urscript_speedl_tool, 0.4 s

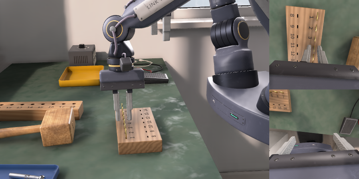R 75 176 1063, 0 100 0, -24 0 97, 110. L -38 346 811, 2 99 -15, -100 0 -9, 18. Camera 1200, -1 32 95, 100 3 0

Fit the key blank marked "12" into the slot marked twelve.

speedl(in_tool([0.000, 0.000, 0.000, 0.00, 0.00, 0.00]), a=5) # right
rq_move(0) # right
speedl(in_tool([0.000, 0.000, 0.000, 0.00, 0.00, 0.00]), a=5) # left
rq_move(255) # left
